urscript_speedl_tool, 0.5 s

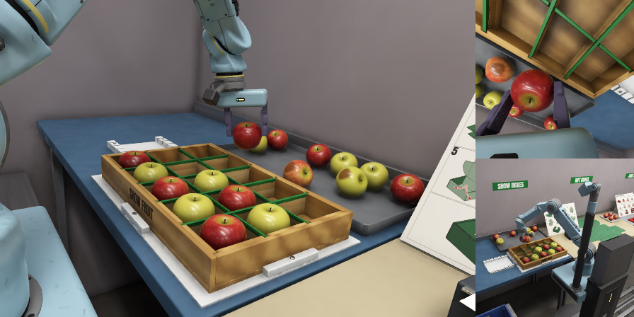R 2 182 774, 13 99 -3, -98 13 17, 64. Base. Camera 299, 2 30 95, 100 -8 0

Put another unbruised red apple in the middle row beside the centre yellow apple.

speedl(in_tool([0.148, 0.167, 0.014, -0.22, 0.32, -0.06]), a=5)
rq_move(40)
set_base([0.000, 0.000, 0.000])
